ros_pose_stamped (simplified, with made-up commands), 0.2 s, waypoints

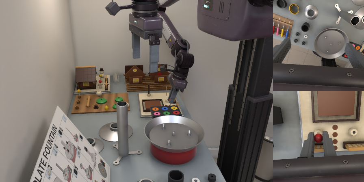R 177 -197 69, 24 -9 -97, -27 -96 2, 16. L 474 170 427, 0 0 -100, 0 -100 0, 110. Base. Camera 741 804 665, -32 -84 -43, -93 36 0
right_pose: {position: {x: 0.1773, y: -0.1966, z: 0.0693}, orientation: {x: 0.982, y: -0.134, z: 0.127, w: 0.028}}
right_gripper: {position: 0.0159}
left_pose: {position: {x: 0.4736, y: 0.1700, z: 0.4270}, orientation: {x: -1.000, y: 0.000, z: 0.001, w: 0.001}}
left_gripper: {position: 0.1100}
base: {forward: 0.0000, left: 0.0000, turn_left: 0.000}

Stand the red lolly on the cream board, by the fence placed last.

right_pose: {position: {x: 0.1775, y: -0.1961, z: 0.0589}, orientation: {x: 0.982, y: -0.134, z: 0.127, w: 0.028}}
right_gripper: {position: 0.0111}
left_pose: {position: {x: 0.4742, y: 0.1695, z: 0.4269}, orientation: {x: -1.000, y: 0.000, z: 0.000, w: 0.000}}
base: {forward: 0.0003, left: 0.0003, turn_left: 0.000}
